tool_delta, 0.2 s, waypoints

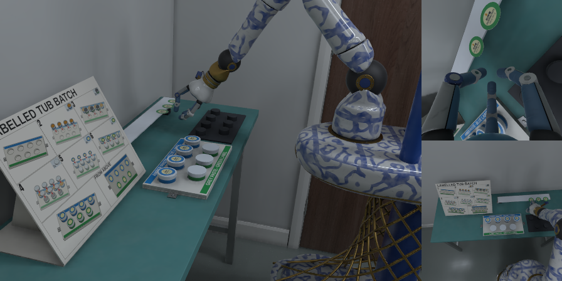R -73 503 1383, -60 79 14, 76 62 -19, 22, tips 0 -19 147, 16 10 146, -16 10 147. Base. Camera 578, 2 40 92, 100 -6 0

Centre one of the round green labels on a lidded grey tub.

R514490507514500500501t500500500i500500500m500500500 B500500500
